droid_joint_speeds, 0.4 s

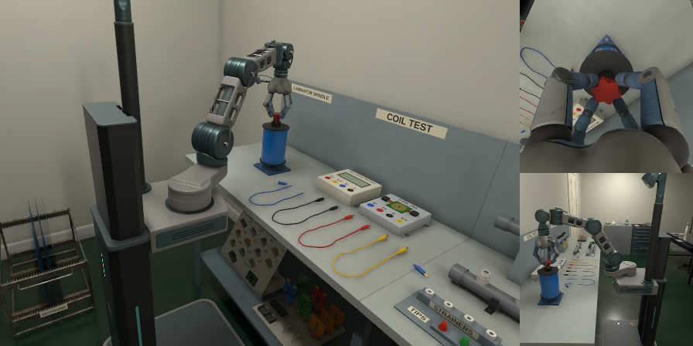R joints -37 16 26 59 -1 95 21, 591 256 269, 0 0 -100, 100 2 0, 43, tips 0 -31 156, 34 0 157, 0 31 156, -33 0 157. Torso joints 587. Base. Camera -338 -926 649, 54 74 -41, 82 -56 7

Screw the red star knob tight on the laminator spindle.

[-0.11, 0.15, 0.04, -0.07, 0.00, 0.02, 0.46, 0.70, 0.000, -0.031, 0.009, 0.057, 0.000, 0.020, 0.000, 0.042, 0.013, -0.057, 0.000, 0.020, 0.000, 0.000, 0.000, 0.000]
